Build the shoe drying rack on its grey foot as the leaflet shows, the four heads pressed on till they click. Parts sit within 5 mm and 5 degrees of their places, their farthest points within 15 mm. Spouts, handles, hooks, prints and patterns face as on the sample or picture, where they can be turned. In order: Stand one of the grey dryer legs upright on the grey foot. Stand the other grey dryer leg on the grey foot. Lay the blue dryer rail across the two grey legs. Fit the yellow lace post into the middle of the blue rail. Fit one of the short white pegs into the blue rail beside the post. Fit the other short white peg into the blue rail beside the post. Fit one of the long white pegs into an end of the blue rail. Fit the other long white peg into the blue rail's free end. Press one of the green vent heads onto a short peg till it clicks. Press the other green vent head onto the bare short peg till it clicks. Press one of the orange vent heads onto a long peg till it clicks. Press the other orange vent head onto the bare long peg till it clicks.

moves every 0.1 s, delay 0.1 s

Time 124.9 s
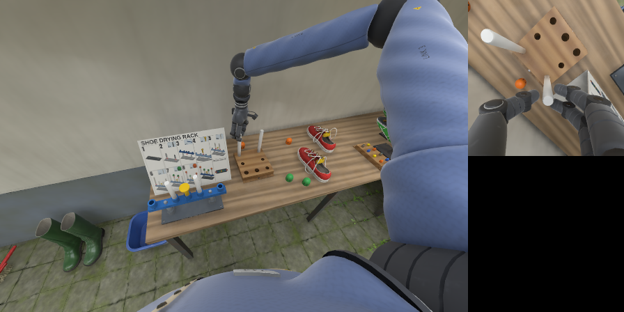C548 R508644413500600500451500413024t500476676i515524678m485521677e597515367 E490547

hold
hold
hold
hold
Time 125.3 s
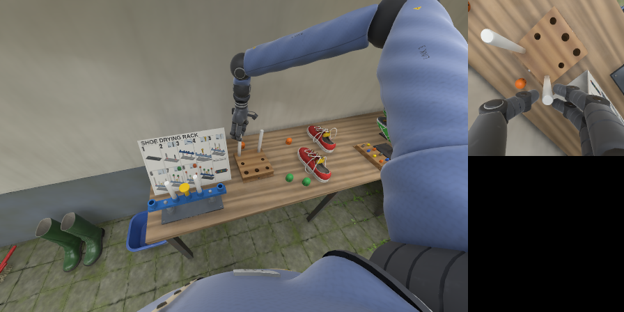C548 R508644413500600500451500413024t500476676i515522678m485522678e597515367 E490547

Rt500504500i500496500m500496500
R500498498
Ri500496500m500496500
Rt500504500i500496500m500496500
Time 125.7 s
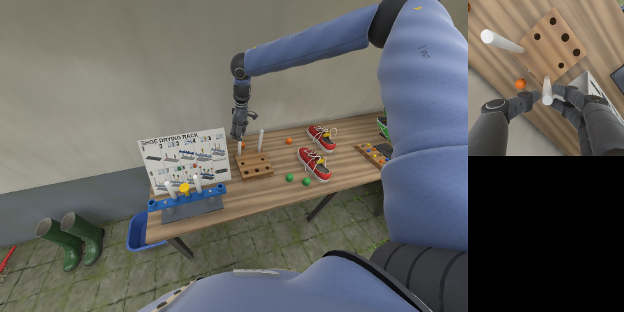C548 R509644413500600500451500413017t500479676i515519678m485519678e597515367 E490547

R499499499i500496500m500496500
Rt500504500i500496500m500496500
Rt500504500i500495500m500496500
Rt500499500i500495500m500501500
Rt500506498i500495498m500495498
